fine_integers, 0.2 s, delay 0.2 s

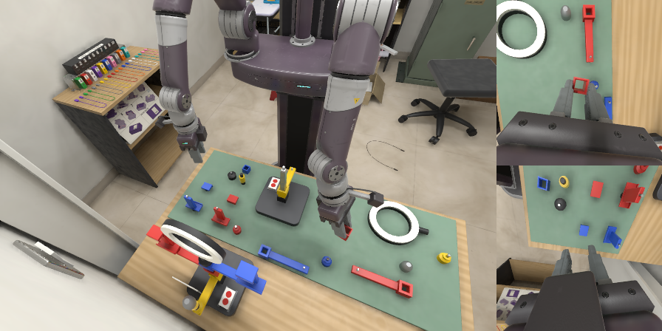R 437 -189 196, -1 0 -100, 94 34 -1, 32. L 496 291 148, 10 35 -93, 97 -23 2, 24. Base. Camera 809 228 765, -53 -33 -78, -41 90 -11
43735,-18939,19626,-18004,-25681,111,3185,49633,29145,14815,-22601,-18035,-4528,2404,0,0,0

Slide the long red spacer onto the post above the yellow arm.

43753,-18942,19631,-18006,-25685,99,3185,47557,25367,25923,-20380,-20307,-3709,95,-7,14,3
